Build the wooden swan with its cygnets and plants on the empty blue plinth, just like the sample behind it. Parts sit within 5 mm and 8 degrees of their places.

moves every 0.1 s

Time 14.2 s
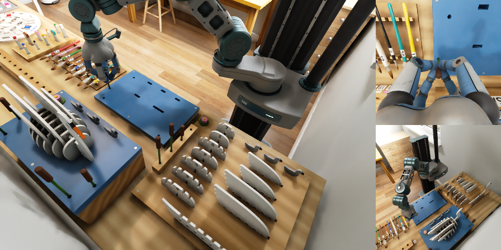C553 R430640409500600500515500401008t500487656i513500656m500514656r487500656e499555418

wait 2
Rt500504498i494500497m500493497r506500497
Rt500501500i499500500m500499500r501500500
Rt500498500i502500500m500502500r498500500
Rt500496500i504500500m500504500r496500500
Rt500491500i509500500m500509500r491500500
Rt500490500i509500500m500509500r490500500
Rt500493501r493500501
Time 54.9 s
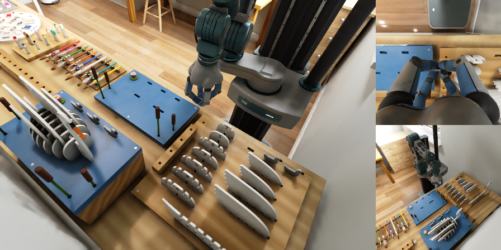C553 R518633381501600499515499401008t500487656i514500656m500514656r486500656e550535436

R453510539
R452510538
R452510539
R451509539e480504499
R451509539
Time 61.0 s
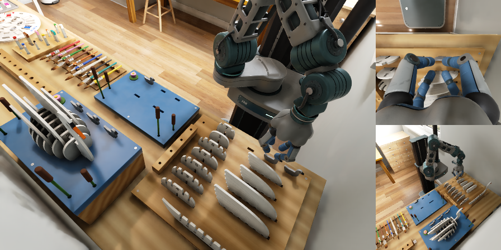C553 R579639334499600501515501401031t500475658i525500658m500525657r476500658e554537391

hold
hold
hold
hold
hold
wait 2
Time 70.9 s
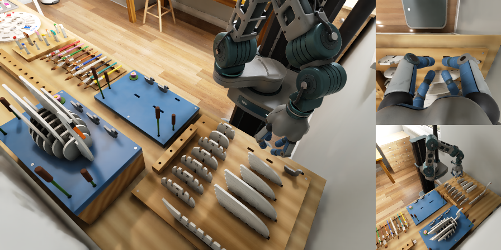C553 R578637336499600501515501401030t500475657i525500657m500524657r475500657e553537393

R543503465
R535503471
R525504480
R514503489
R505501495
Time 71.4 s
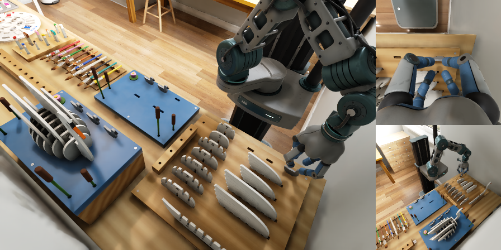C553 R595639323500600501515501401030t500475657i525500657m500524657r475500657e562540377

R501500499
hold
hold
hold
hold
R499500501
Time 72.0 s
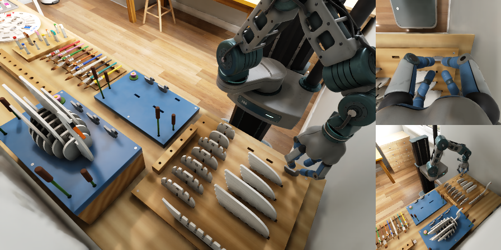C553 R595639323500600500515500401030t500475657i525500657m500524657r475500657e562540377

hold
hold
hold
R500507500
R501516500
R501525499
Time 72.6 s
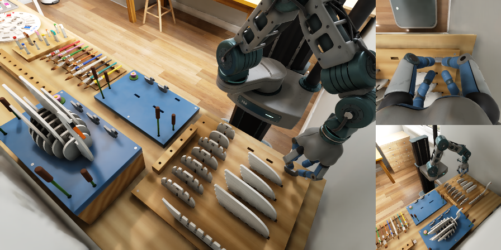C553 R595642323500600500515500401030t500475657i525500657m500524657r475500657e563541376

R501528499e507510490
R500522500
R500512501t500505500i494500500m500495500r506500500
Rt500511500i488500500m500489500r512500500
R501501500t500511500m500489500
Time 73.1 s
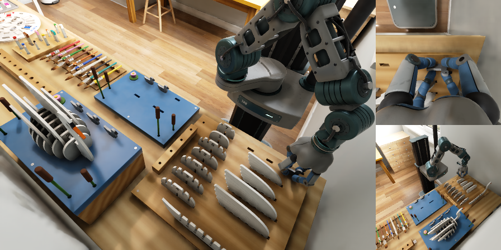C553 R595652323500600500515500401022t500480657i520500658m500520657r480500658e565544373

R500500500t500503498i494500497m500494497r506500497
Rt500507496i488500493m500488493r513500493
Rt500512492i480500487m500481488r520500487
R500498500m500481490
R500492500m500482490
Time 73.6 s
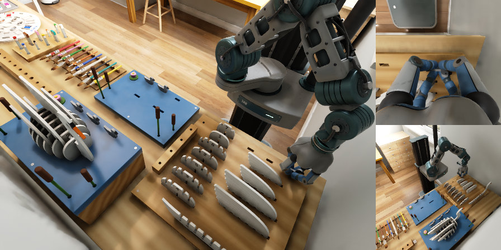C553 R595651323500600500515500401009t500486655i514500656m500514655r487500656e565544373

R499485501
R493484506t500510495
R484486512
R472487521
R462486528
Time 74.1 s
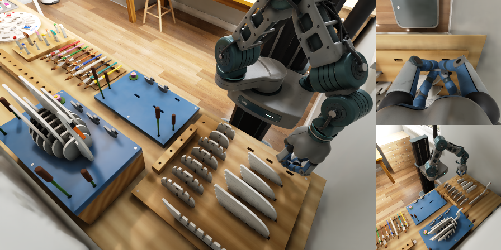C553 R589644327500600500516500401009t500486655i514500656m500514655r487500655e560540381

R455484533
R453483535
R453483535
R453484535
R453484536
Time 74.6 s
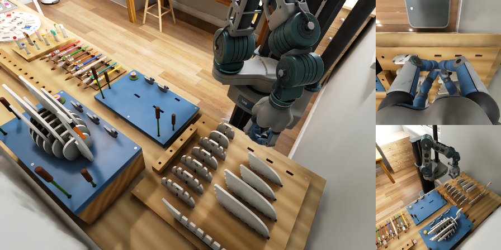C553 R564635345500600499516499401009t500486655i514500656m500514655r487500655e547535407

R453485536
R453490536
R453495537
R454502538
R455509539
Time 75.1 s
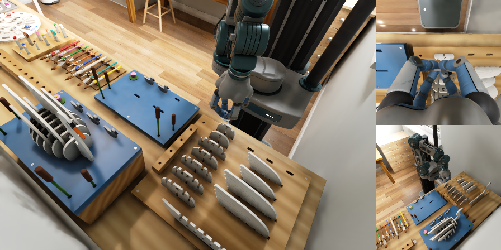C553 R538631365500600500515500401009t500486655i514500656m500514655r487500655e547535430

R456513539
R456514539
R455514539
R456514538
R458514536
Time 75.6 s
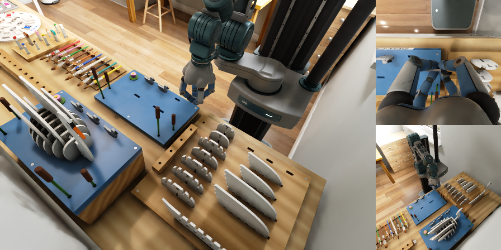C553 R514639386501600500516500401009t500486655i514500656m500514655r487500655e550534435

R461513533i482499490r517499491
R470511525
R480508516i482499490r517499491e489503500
R490504507i482499490m501482490r517499490
hold
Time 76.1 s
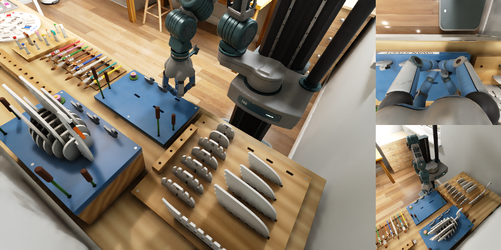C553 R500644398500600500515500401009t500486655i513500656m500514655r487500656e545535434

R499500499500500500500i482499490m501482490r517499490
Ri482499490r517499490
R500500500i482499490r517499490
Ri482499490r517499490
Ri482499489m501482489r517499490
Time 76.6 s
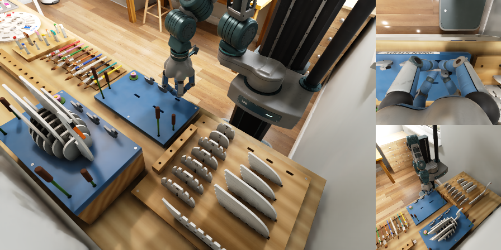C553 R500644398500600500516500401009t500486655i513500656m500514656r487500656e545535434

R500500499i482499489m501482489r517499490
Ri482498489m501482489r517498490
R500500499i482498490r517498490
Ri482498490m501482490r517498490
Ri482498489m501482489r517498490
Ri482498489m501482489r517498490
R500502500i482498489m501482489r517498490
R500506501499500501500i482498489m501482489r517498490
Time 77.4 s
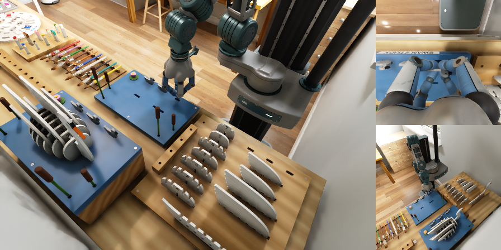C553 R500644398500600500516500401009t500486655i513500656m500513656r487500656e545535433

R500510501i482498489m501482489r517498490
R500511501i482498489m501482489r517498490
R500510500i482498489m501482489r517498490
R500508500i482498489m501482489r517498490
R500505500i482498489m501482489r517498490
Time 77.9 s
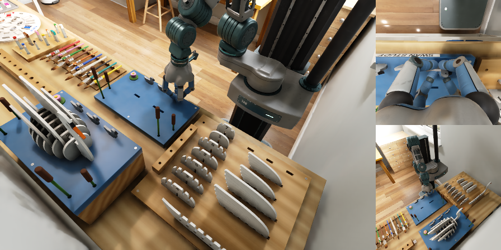C553 R500649398499600499516499401009t500486655i513500656m500513656r487500656e542536432

Ri482498489m501482489r517498490
R500501500i482498489m501482489r517498490
Ri482498489m501482489r517498490
Ri482498489m501482489r517498490
Ri482498489m501482489r517498490
Ri482498489m501482489r517498490
Ri482498489m501482489r517498490
Ri482498489m501482489r517498490
Ri482498489m501482489r517497490
Ri482497489m501482489r517497490
Ri482497489m501482489r517497490
Rt500508496i486498492m501486492r513498492
Rt500503499i495499498m500495498r505499498
Rt500499500i501500500m500501500r499500500
Rt500497500i503500500m500503500r497500500
Rt500495500i505500500m500505500r495500500
Rt500492500i509500500m500508500r491500500
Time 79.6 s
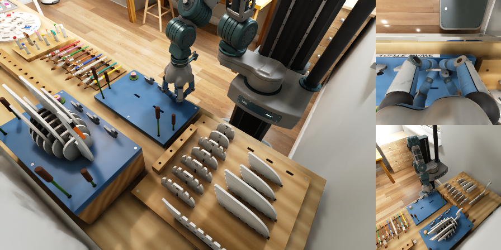C553 R500650398499600499515499401015t500482656i517500656m500517656r483500656e542536431

Rt500491502i510500501m500509501r490500501
Rt500495501i506500501m500506501r494500501
R500498500t500498501
R500490501
R500482500
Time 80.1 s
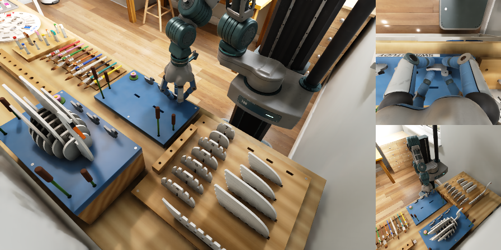C553 R500648398499600499516499401031t500475657i525500657m500525657r475500657e543536432

R501478499
R501478495
R503479484
R505480471
R507478458
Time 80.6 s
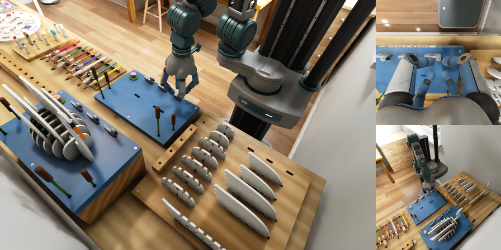C553 R501637391499600499515499401031t500475657i525500657m500525657r475500657e547535434

R509476450
R509475446
R509477445
R509483444
R509490442
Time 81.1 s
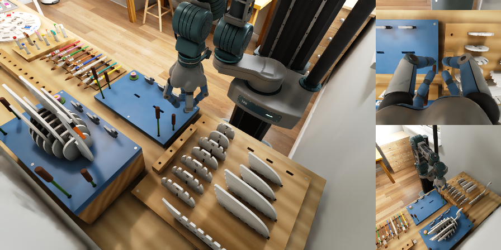C553 R507624363499600500515500401031t500475657i525500657m500525657r475500657e543535421

R508498440
R508504440500500500500
R508507441
R508508441
R508508440
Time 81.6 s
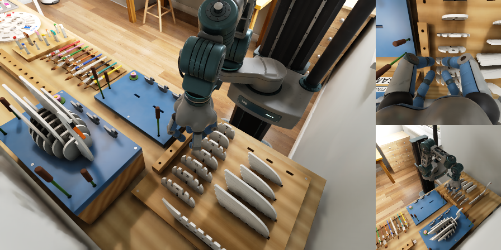C553 R511626331500600501515501401031t500475657i525500657m500525657r475500657e537539394

R508507440e494517450
R508506441
R508506441499500500500
R508506440
R508506440
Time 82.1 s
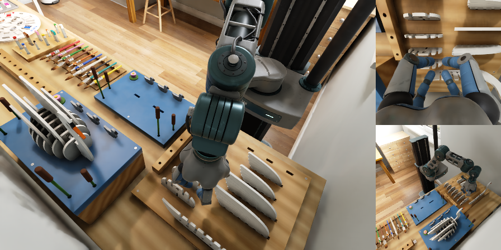C553 R516629298500600501515501401031t500475657i525500657m500525657r475500657e535549366

R508505444
R507504449
R505504461
R503504474
R501502488
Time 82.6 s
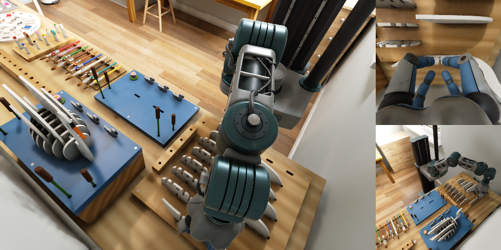C553 R520632275500600501515500401031t500475657i525500657m500525657r475500657e538560344

hold
R500500500
hold
R500501500
R500507500
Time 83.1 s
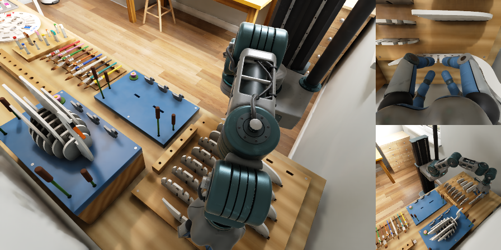C553 R520632274500600500515500401031t500475657i525500657m500525657r475500657e538561343

R500515500
R500523500
R500526500
R500521500
R500512500500500500500t500505500i494500500m500495500r506500500
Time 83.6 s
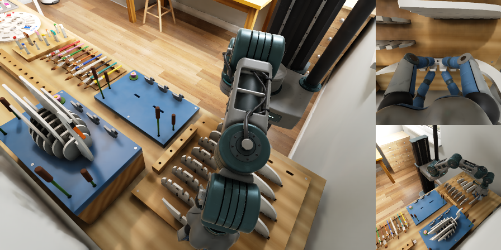C553 R520643273500600500515500401031t500475657i525500657m500525657r475500657e538563342

R500505500t500511500i488500500m500489500r512500500
R500501500t500511500m500489500
Rt500505498i491500496m500492497r509500496
Rt500512493i480500488m500480489r520500488
Rt500519487i470500478m500470479r530500478
